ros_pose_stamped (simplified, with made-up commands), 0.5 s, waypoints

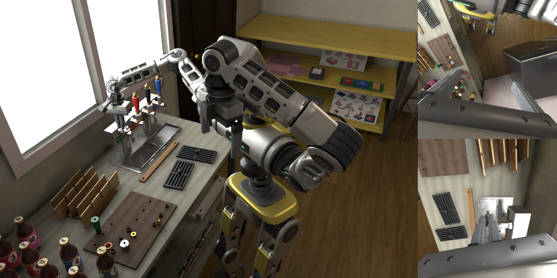R 288 -606 279, 1 0 -100, 67 -74 0, 7. L 280 136 643, 0 0 -100, 0 100 0, 110. Base. Camera 665 661 1124, -45 -67 -59, -82 57 -1
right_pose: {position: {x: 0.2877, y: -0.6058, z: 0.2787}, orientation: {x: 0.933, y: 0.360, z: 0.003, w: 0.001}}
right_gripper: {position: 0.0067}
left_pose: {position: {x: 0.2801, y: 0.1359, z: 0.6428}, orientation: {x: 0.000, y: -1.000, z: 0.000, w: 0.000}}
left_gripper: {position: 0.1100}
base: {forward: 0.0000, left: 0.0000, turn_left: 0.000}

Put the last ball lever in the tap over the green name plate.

right_pose: {position: {x: 0.2440, y: -0.6730, z: 0.2858}, orientation: {x: 0.918, y: 0.397, z: 0.002, w: 0.001}}
right_gripper: {position: 0.0002}
